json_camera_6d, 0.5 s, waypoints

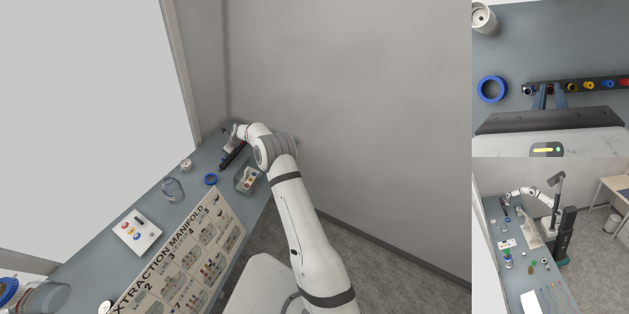R -52 -17 955, -32 49 81, 52 -62 58, 15. Base. Head 33 46. Camera 755, 0 -69 -72
{"arm": {"position": [-0.052, -0.017, 0.955], "rotation": [-0.792, -0.607, 0.060, 0.522, -0.624, 0.582], "gripper": 0.015}, "base": [0.000, 0.000, 0.000], "head": [0.567, 0.804]}

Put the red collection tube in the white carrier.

{"arm": {"position": [-0.036, -0.044, 0.882], "rotation": [-0.792, -0.607, 0.060, 0.522, -0.624, 0.581], "gripper": 0.013}, "base": [0.000, 0.000, -0.001], "head": [0.567, 0.804]}
